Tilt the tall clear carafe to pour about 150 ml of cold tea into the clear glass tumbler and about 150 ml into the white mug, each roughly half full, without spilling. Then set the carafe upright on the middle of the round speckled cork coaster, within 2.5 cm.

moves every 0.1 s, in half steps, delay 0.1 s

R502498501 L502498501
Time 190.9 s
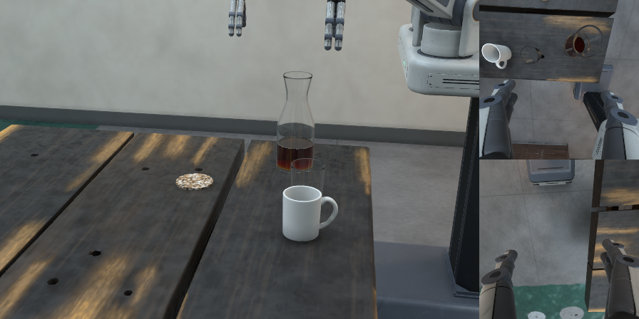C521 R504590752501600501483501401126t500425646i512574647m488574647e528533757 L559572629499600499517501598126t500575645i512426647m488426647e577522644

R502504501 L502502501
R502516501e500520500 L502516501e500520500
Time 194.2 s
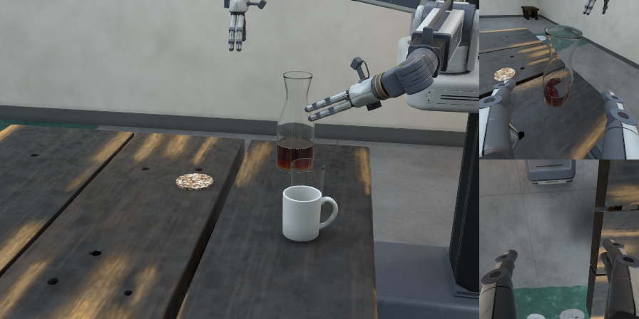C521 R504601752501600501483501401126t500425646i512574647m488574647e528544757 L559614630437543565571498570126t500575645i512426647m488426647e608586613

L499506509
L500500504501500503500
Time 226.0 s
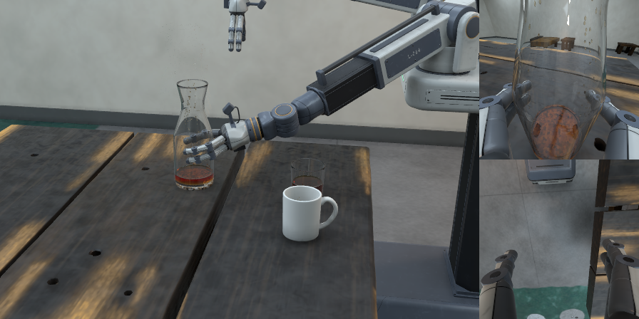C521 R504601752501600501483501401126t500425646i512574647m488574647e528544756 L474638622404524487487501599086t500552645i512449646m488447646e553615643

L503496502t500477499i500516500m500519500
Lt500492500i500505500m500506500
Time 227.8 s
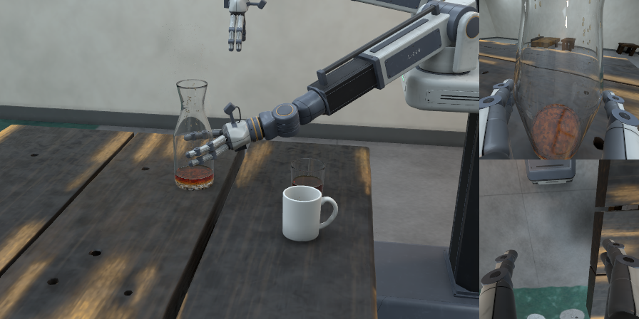C521 R504601752501600501483501401126t500425646i512574647m488574647e528544756 L475638623404524486486501599126t500576645i512426646m488426646e554615644

L569480509499500506500
L580472511499500509500
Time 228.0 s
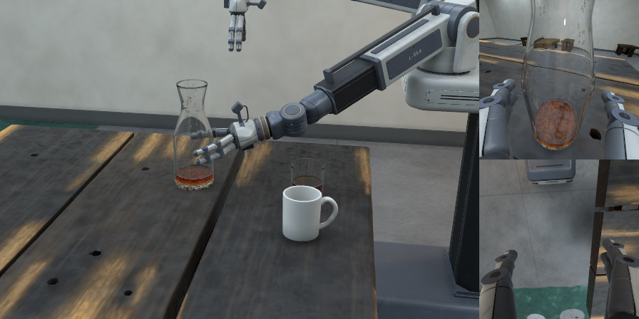C521 R504601752501600501483501401126t500425646i512574647m488574647e528544756 L481637624404523486486501599126t500576645i512426646m488426646e559614645

L585468514500500512500
L581464514498500511500
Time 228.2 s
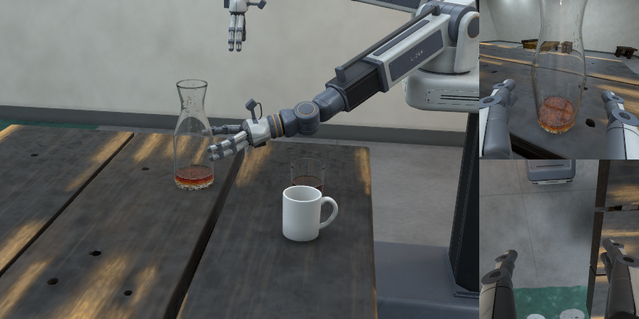C521 R504601752501600501483501401126t500425646i512574647m488574647e528544756 L491634625403519486486500599126t500576645i512426646m488426646e572613648

L568464511499502506500
L553470509500502504500
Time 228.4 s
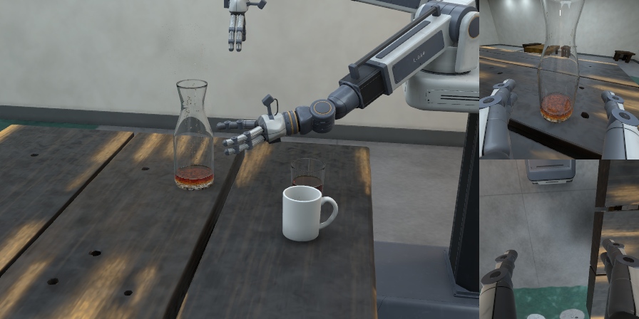C521 R504601752501600501483501401126t500425646i512574647m488574647e528544757 L498631626402516486486500599126t500576645i512426646m488426646e576612649

L538476507
L521486503
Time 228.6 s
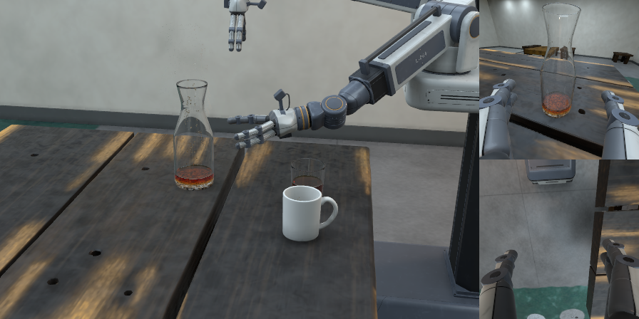C521 R504601752501600501483501401126t500425646i512574647m488574647e528544756 L504628627402514486486500599126t500576645i512426646m488426646e582609650

hold
hold
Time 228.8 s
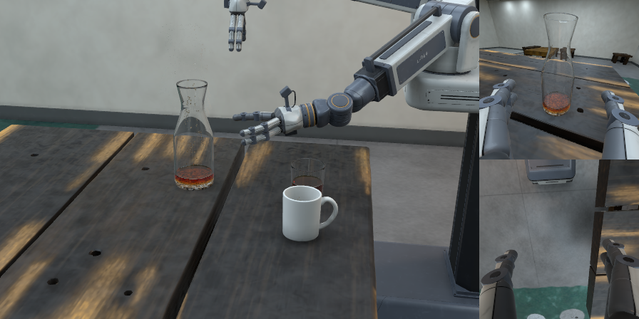C521 R504601752501600501483501401126t500425646i512574647m488574647e528544756 L506626627402514486486500599126t500576645i512426646m488426646e584608650

L502496501
hold
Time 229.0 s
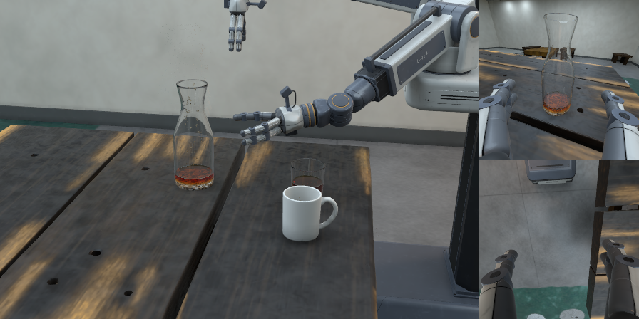C521 R504601752501600501483501401126t500425646i512574647m488574647e528544756 L506627627402514487486500599126t500576645i512426646m488426646e584608650

hold
hold
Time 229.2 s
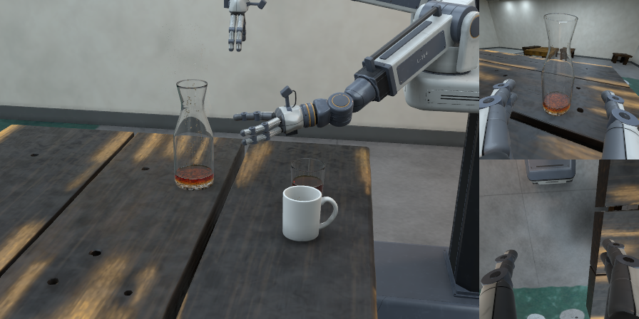C521 R504601752501600501483501401126t500425646i512574647m488574647e528544756 L506626627402514487486500599126t500576645i512426646m488426646e584608650

hold
hold
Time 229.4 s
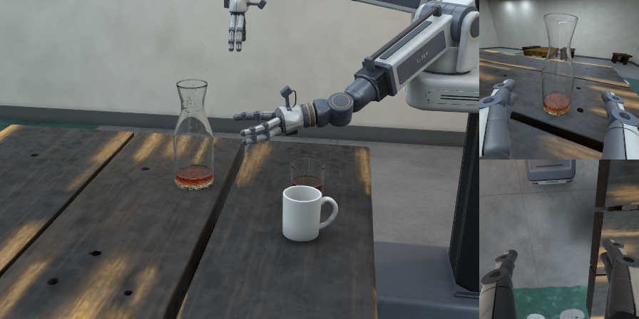C521 R504601752501600501483501401126t500425646i512574647m488574647e528544756 L506626627402514486486500599126t500576645i512426646m488426646e584608650

hold
hold
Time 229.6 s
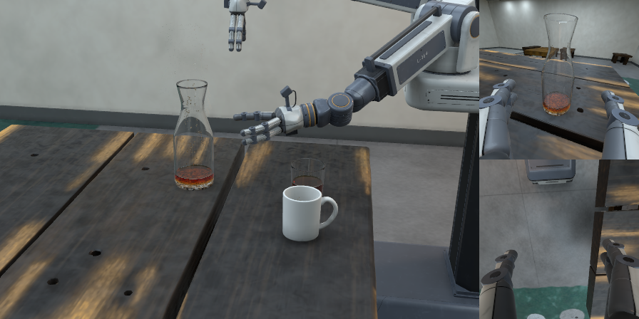C521 R504601752501600501483501401126t500425646i512574647m488574647e528544756 L506626627402514486486500599126t500576645i512426646m488426646e584608650

hold
hold
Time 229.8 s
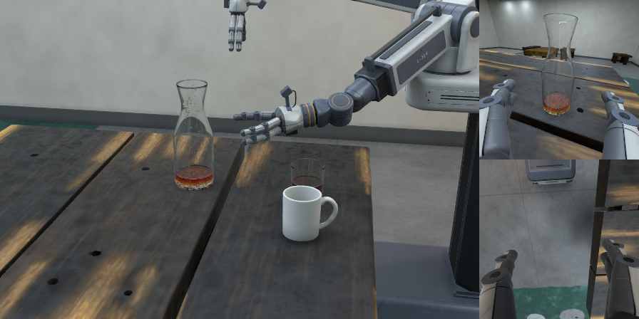C521 R504601752501600501483501401126t500425646i512574647m488574647e528544756 L506626627402514486486500599126t500576645i512426646m488426646e584608650

hold
hold
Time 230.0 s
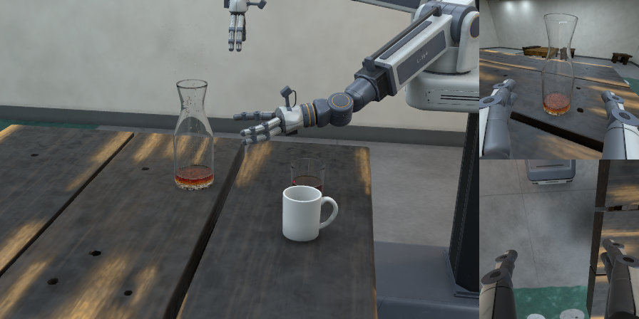C521 R504601752501600501483501401126t500425646i512574647m488574647e528544756 L506626627402514486486500599126t500576645i512426646m488426646e584608650

hold
hold
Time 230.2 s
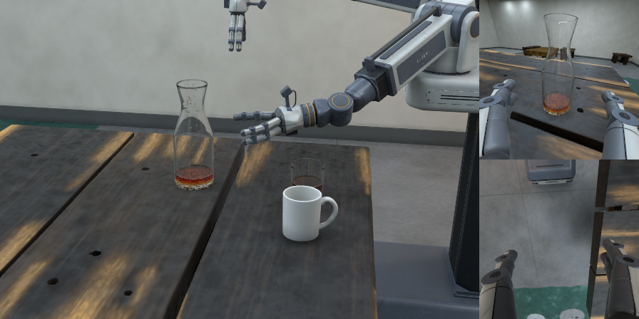C521 R504601752501600501483501401126t500425646i512574647m488574647e528544756 L506626627402514486486500599126t500576645i512426646m488426646e584608650

done
